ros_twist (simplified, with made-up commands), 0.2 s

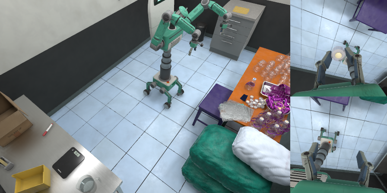R 431 -156 433, 0 0 -100, 0 -100 0, 100. L 482 469 392, 0 0 -100, 57 -82 0, 37. Base. Camera 1107 -1676 1602, -43 47 -77, 76 65 -2

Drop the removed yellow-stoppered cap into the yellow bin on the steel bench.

right_twist: {linear: {x: -0.001, y: -0.004, z: 0.000}, angular: {x: 0.00, y: 0.00, z: 0.00}}
right_gripper: {position: 0.100}
left_twist: {linear: {x: -0.001, y: -0.003, z: 0.002}, angular: {x: 0.00, y: 0.00, z: 0.00}}
left_gripper: {position: 0.000}
cmd_vel: {linear: {x: 0.090, y: -0.060}, angular: {z: -0.16}}
